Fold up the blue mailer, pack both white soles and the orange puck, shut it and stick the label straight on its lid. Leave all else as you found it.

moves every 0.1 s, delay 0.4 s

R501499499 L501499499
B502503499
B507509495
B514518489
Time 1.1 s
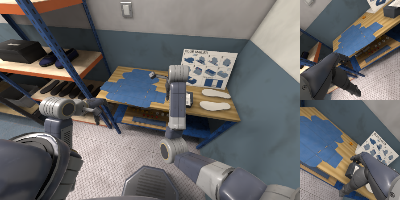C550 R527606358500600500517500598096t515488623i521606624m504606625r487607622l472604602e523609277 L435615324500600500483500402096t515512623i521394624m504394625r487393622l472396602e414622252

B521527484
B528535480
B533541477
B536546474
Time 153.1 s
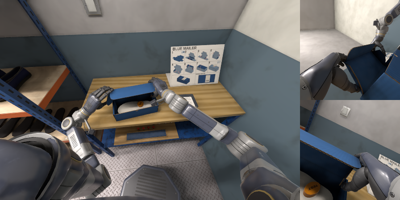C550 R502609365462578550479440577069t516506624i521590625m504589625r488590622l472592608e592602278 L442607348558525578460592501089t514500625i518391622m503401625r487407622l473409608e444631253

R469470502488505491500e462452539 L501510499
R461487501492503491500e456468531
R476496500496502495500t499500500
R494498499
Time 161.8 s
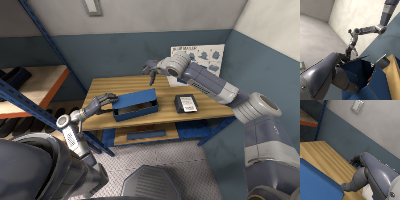C550 R496585364475594522461469587070t516504625i521589625m504589625r488590622l472591608e588569299 L449610335577541548458590491085t514501625i522402625m505399625r487403621l473408608e441631254

R473513473500497500500t500499500l500498500e485506505
R473513473t500506499i500496499m500498499e484507505
R473512473500498500500t500501500i500499500m500499500e483507505
R477513479499498500500t500509499i500496500m500497500e484507504
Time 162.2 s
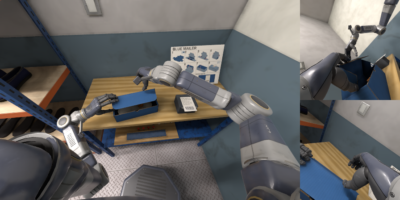C550 R486589355474594522459469586049t515514625i521577625m504578625r488578622l473581609e584571300 L449611335577541548457590491083t513498625i522402625m505398625r487403621l473408608e442631254

R487518492497499498500t500500501i500502500m500500501e490507502
R496520503495500498500t500499500i500502500m500501500e494504501
R499517507496500498500
R499514507497499498500
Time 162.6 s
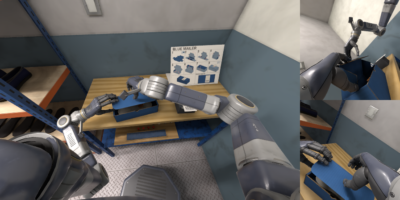C550 R474595343473594521456469584044t515517624i521575625m504576625r488578622l473579609e577574303 L449611335577541548457590491083t513498625i522402625m505398625r487403621l473408608e442631254

R498512508497499498500t499498500
R498513509496500498500
R498513510496500498500
R498513508496500498500 L501502503
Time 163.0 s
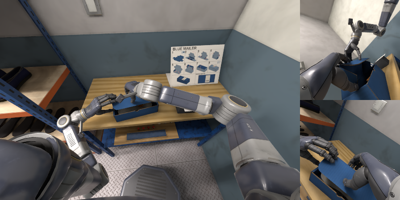C550 R472602344476596515454475585044t516517624i521577625m504577625r488578622l473579609e573576303 L449611335577542548457590491080t513497625i521405625m505400625r487403621l473408608e442631254

R499513503t499505500i500498500m500499500r500494500l500495500 L501497502i500497500m499501500r500498501l499493497
R501514498500500500500t500510499i500496500m500498500 L497492501
R503516495502500501500 L488489498
R503515494503501501500r500499500 L481488496498497501500t501502500
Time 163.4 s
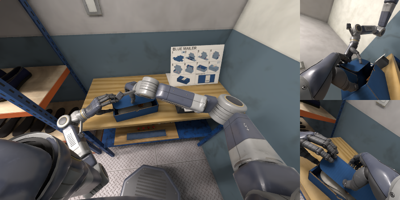C550 R471607347479597510453481586048t516514624i521578625m504577625r488578622l473579609e571576304 L449611335577542548457590491079t513497625i521405625m505401625r487403621l473408608e442631254

R503515493501501499500 L478491500491493504500
R502513494498500497500e499500500 L480494504487491506500
L489498503492494504500
hold
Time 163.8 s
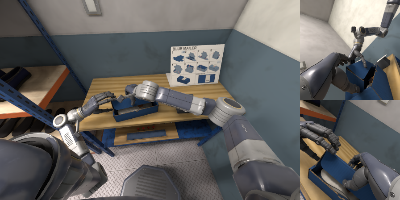C550 R470611346478597511454480586048t516514624i521578625m504578625r488573622l473575609e571579303 L446608335577543548457590489087t515504624i521402625m504402625r487401622l472401605e440630255

Rm500497500
Rt499509499i500499500
R500500500500500500500
hold
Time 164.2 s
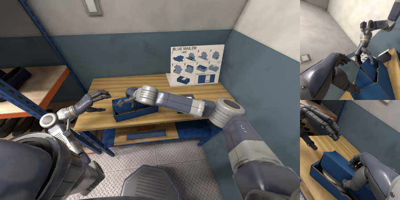C550 R471614345480597512453480586047t516515624i521576625m504578625r488573622l473575609e571580302 L439607336569554549453584474088t515505625i521402625m504402625r487401622l472401605e437630256

hold
R501501499
hold
R501504498497500498500r500498500 L495499501496497502500
R502510496493500494500 L486497503489492505500
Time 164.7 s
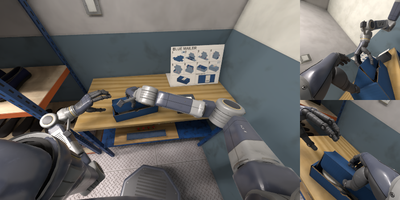C550 R471613344479597512454479586047t516515624i521577625m504578625r488573622l473575609e571580302 L439607336569553549453584474088t515505625i521402625m504402625r487401622l472401605e437630256

R503514494490500491500 L481496505485489508500
R502514495488501490500i500497499 L483497506484489509500
R502514496488501489500t500510499 L490497507483490510500
R502514496487500489500t500514498i499495499 L500497507483492512500
R502514497487500491500t500515498m500493500 L507497507483494513500
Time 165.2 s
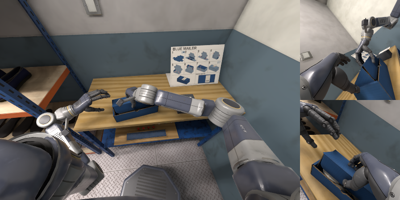C550 R471615344483598508453485587048t516515624i521577625m504579625r488574622l473575609e570579303 L436606337564560548452580464088t515505625i521402625m504402625r487401622l472401605e435630256

R501512499487500493500r500505500l500505500 L509497507483494513500
R501510498489500494500t499493501i500503501m500501501r500506500 L509497506483493513500
Ri501505501m500502502 L508498506484494513500
Ri501506502m500502503 L506499504490496508500
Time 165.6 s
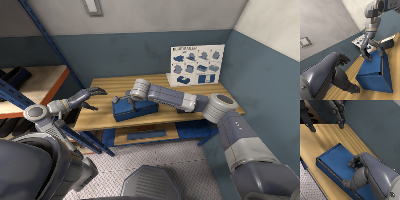C550 R472619342498600493453505588042t516519624i521574625m504578625r488572622l473575609e563575305 L431606339547580538448560439088t515505625i521402625m504402625r487401622l472401605e429628260

Ri501506502m500502503r500503500 L503499502
R501500500500500500500i501507501m500503503
Ri501508501m500503503r500501500 L500500499
Rr500499500
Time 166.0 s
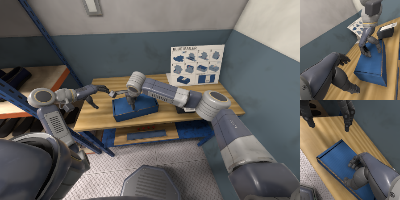C550 R472620342504598481454519587039t515520624i520573624m504575623r488576622l473579609e557573306 L433606342526595519446531422088t515505625i521402625m504402625r487401622l472401605e420623267

Ri500505501m500504502
hold
Rm499505501
R501507497498500499500i500503500 L501499500499500501500
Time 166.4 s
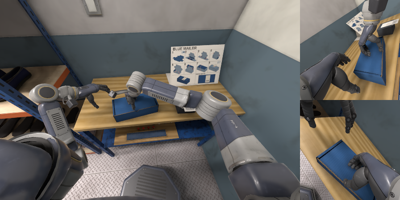C550 R472620342504598482453518587043t515517624i521577625m504575625r488578622l473579609e558573306 L434606342524596516446527420088t515505625i521402625m504402625r487401622l472401605e419622268

R502512495497500499500 L502499501498500502500
R503510494499500500500m500505501 L502499502498500502500
R503503493502500501500i501502500
R503494495500500500500
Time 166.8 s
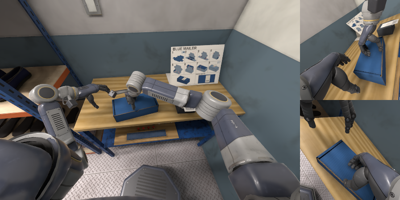C550 R472620342504598482454518587044t515517624i521578626m504576626r488577622l473579609e557573306 L433606342524596516446527420088t515505625i521402625m504402625r487401622l472401605e419622268

R501483498495500498500i500498500
R500481500495499498500i500497500m500499500 L501498498
R500490499m500497499
R501498499499500500500i500498500m500496499
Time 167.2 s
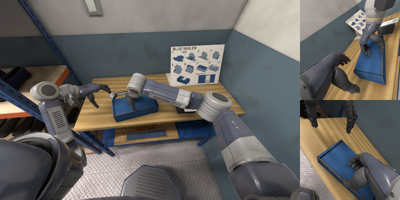C550 R472619341503599484454515587048t515517624i521580626m503580626r488577622l473579609e559574306 L434606343522597514446524420088t515505625i521402625m504402625r487401622l472401605e417621269

hold
hold
hold
R501499498
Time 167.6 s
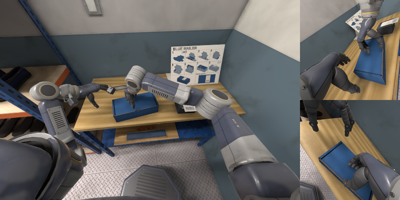C550 R472614341505598479453521586046t515517624i521577626m504579626r488577622l473579609e557571306 L434606343522597514446524420088t515505625i521402625m504402625r487401622l472401605e417621269

R502499498
R502499498
hold
hold
hold
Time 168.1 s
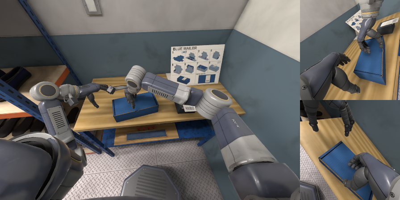C550 R472614340505598478453521586045t515517624i521577626m504577626r488577622l473579609e557571306 L434606343522597514446524420088t515505625i521402625m504402625r487401622l472401605e417621269

Rt500498501i500502501m500501500
Rt500491502i500509502m501506501r500491497l500497500
Rt500483501i501521500m501517501r500476484l502481495
Rt501480500i502521499m502522501r502464461l505464480
Rt501480497i502518497m502522499r503473455l505465459
Rt500487497r502489467l506482458
hold
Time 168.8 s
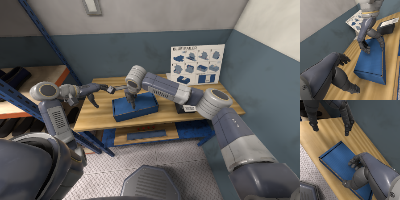C550 R473614340505598478454521586056t515511626i521583627m504581626r488571620l473577609e557571306 L434606343522597514446524420088t515505625i521402625m504402625r487401622l472401605e417621269

Rr500500496
Rr500501495l500500497
R508499497502501500500t500511501i500495500m500495499e508497500 L504499500499500502500t500495500i500506500m500506500r500505500l501503501
R527498490508503502500t500517501i500489500m500489499e533501496 L515499504497501507500t500489500i500512500m500512500r500511500l501508503
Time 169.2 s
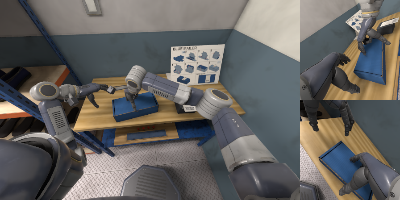C550 R473614340505598478454521586096t515489623i523603625m506605626r490539572l479539566e557571306 L434606343522597514446524420088t515505625i521402625m504402625r487401622l472401605e417621269

R545496483513505503500t500516501m500489500 L526499508494503511500t500489500i500512500m500512500r500511500
R553496479514506504500t500513500i501495498m500487500 L531499510493503513500t500490500i500512500m500512500r500511500l500510503
R553496479514506504500t500514500i501492499m500488500e556511478 L526499509494502512500t500490500i500512500m500512500r500511500l500515501
R551497480515506504500t500514500i500488500m500488500e554510472 L514499504497501507500t500490500i500512500m500512500r500511500l500514501
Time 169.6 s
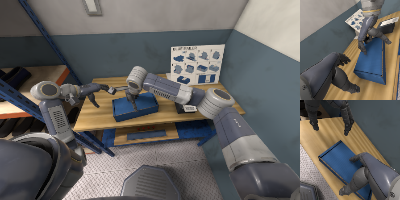C550 R475614340505598481455519587092t515494624i523599626m506603625r490540566l479539560e559571306 L435606343520597513445522419081t515502625i521406625m504406625r487404622l472403606e418621269

R550497480515506504500t500512500i500487500m500488500e552513465 Lt500491500i500512500m499512500r500512500l500511500
R550496479514506503500t500509500i500488500m500488500e551514459 Lt500491500i500511500m499511500r500513500l500511500
R551497480514506503500t500501500i500488500m500488500e548513451 Lt500490500i500506500m500505500r500506499l500504500
R552498481514506503500t500501500i500495500m500495500e547512440 Lt500496500i500501500m500501500r500506499l500505500
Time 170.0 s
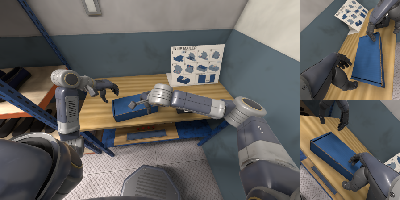C550 R497613332498600503462496592059t515513624i524587625m506586625r490540566l479539560e583575299 L445606347502600503440504420051t515488625i521422625m505422625r487419622l473419609e413615279

R552498480514506504500t500502500i500496500m500496500e543511427 Lt500495498i500505499m500503499r500503500
R551497480515506504500i500499500m500499500l500500499e538503417 Lt500495500i500502500m500502500
R550497482515507503500t500499500e533490413 L500499499t500495499i500503499m500501500
R548500487514507503500t500503500i500498500m500498500e519489409 Lt500501500i500499500
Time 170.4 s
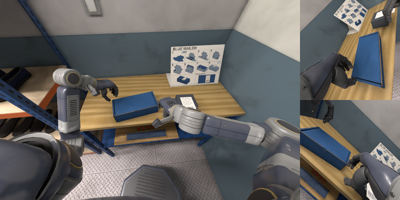C550 R519611325493596526472473592035t515522624i524571625m506571625r490540566l479539560e605581281 L446606347502600503440504420028t515477625i521433626m504433625r487431622l472429609e414615280

R546505494514507503500t501511498i499494499m500495499r500500498l500501498e501501407 Lt500498500i500501500m500501500
R545511505515508502500t501505499i500498499m500498499r499500500l501500500 Lt500493498i500503499m500503499
R542517515516508502500t500498500i500501500m500501500r500500501e472531438 Lt500498500i500501500m500501500
R530525522514506501500e471536468 Lt500501501i500498501
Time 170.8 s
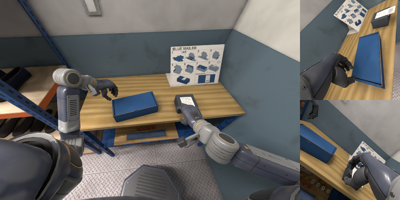C550 R541610318491587548483451586032t515523624i524570625m506570625r490540566l478539559e622582245 L445606347502600503440504420021t515471624i521436625m504435625r487434622l472432609e413615281

R517529522511503500500l500500501e476534491 Li500497501
R506518513507501500500e486520499
R501505503e495507500 Lm500499500
R500499499
